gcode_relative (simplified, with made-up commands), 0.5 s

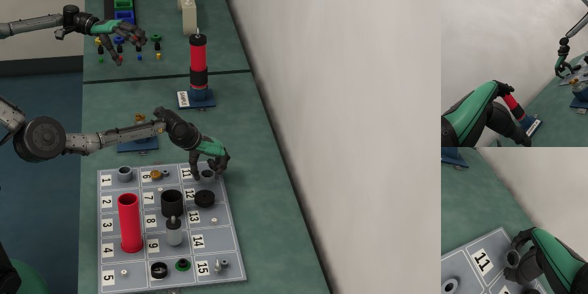R 616 -316 24, -1 0 -100, 100 5 -1, 47, tips 15 16 124, 24 78 125, 6 78 125, -10 40 66, -21 39 60. L 620 165 154, 39 -60 -70, -39 59 -71, 96, tips 15 12 123, 21 -106 124, 4 -106 125, -12 -107 122, -28 -104 102. Base. Camera -124 -1665 1184, 41 71 -58, 86 -50 0

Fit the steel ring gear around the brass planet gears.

T1 G91 G1 X0.2 Y0.1 Z-0.5 A0.0 B0.0 C0.0 S30.7
T1 M100 (thumb) 0.1 7.9 0.1
T1 M100 (index) 0.0 -9.1 0.0
T1 M100 (middle) 0.0 -9.0 0.0
